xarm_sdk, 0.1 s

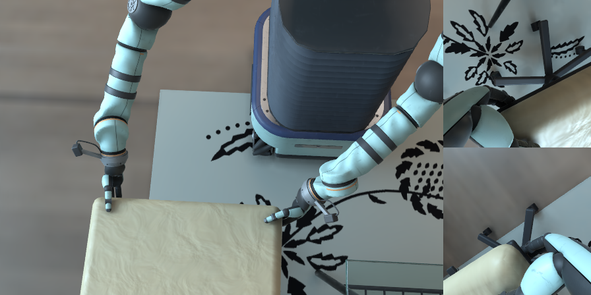R 511 -528 440, 99 7 -10, -10 -1 -100, 58, tips 13 5 105, 17 79 107, 3 74 105. L 523 -152 449, 40 -91 -14, 5 -13 99, 56, tips 14 -10 105, 19 -79 105, 4 -79 106. Camera 844 -227 1807, -35 -3 -94, -6 100 -1
right.set_servo_cartesian([510.9, -528.4, 440.1, -95.6, 0.0, -85.9])
right.set_gripper_position(617)
right.move_thumb(12.9, 5.4, 104.7)
right.move_index(17.1, 78.9, 106.9)
right.move_middle(3.4, 74.2, 105.5)
left.set_servo_cartesian([523.0, -152.5, 449.5, 98.0, -0.3, 23.9])
left.set_gripper_position(594)
left.move_thumb(13.9, -9.7, 104.7)
left.move_index(18.8, -78.7, 104.7)
left.move_middle(4.0, -78.5, 105.6)

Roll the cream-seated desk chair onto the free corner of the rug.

right.set_servo_cartesian([502.8, -528.0, 440.7, -96.1, 0.0, -85.9])
right.set_gripper_position(459)
right.move_thumb(14.9, 44.3, 94.7)
right.move_index(16.6, 60.6, 108.7)
right.move_middle(3.5, 60.7, 103.4)
left.set_servo_cartesian([515.2, -151.0, 456.5, 98.3, -0.2, 23.7])
left.set_gripper_position(439)
left.move_thumb(14.9, -42.8, 96.6)
left.move_index(16.7, -48.3, 101.6)
left.move_middle(3.5, -58.8, 102.3)
